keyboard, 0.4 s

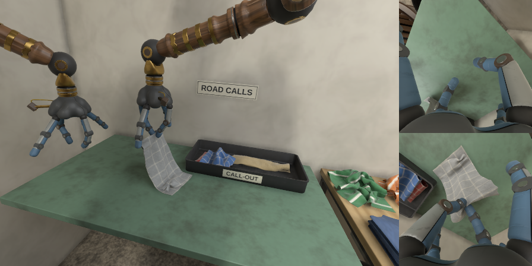R -151 282 704, 0 100 0, -95 0 30, 0, tips 0 -9 180, 115 0 177, 0 10 180, -116 0 177. L -457 338 703, 0 100 0, -93 0 36, 55, tips 0 37 179, 146 0 157, 0 -37 179, -146 0 157. Base. Camera 485, 2 36 93, 100 -6 0

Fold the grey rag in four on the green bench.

R> d27 r43 s6 q1
